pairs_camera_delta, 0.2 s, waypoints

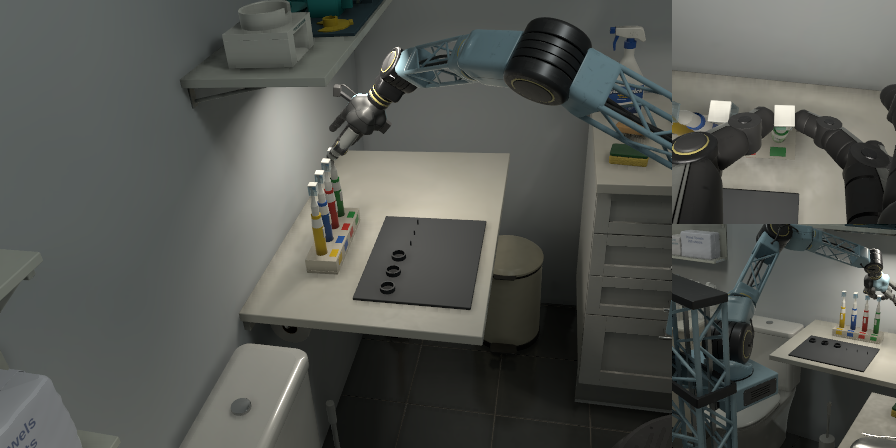R -1 -189 1704, -56 59 58, 23 -56 79, 15, tips 0 -20 175, 30 94 176, 0 18 178, -30 94 176. Base. Camera 1800, -12 -84 -52

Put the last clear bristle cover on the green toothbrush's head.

position x=+0 y=+0 z=+0 grip=-14 thumb thumb_x=+0 thumb_y=+3 thumb_z=-2 index index_x=+0 index_y=+0 index_z=+0 middle middle_x=+0 middle_y=-5 middle_z=-2 ring ring_x=+0 ring_y=+1 ring_z=+0 | base forward=+0 left=+0 turn_left=+0.0
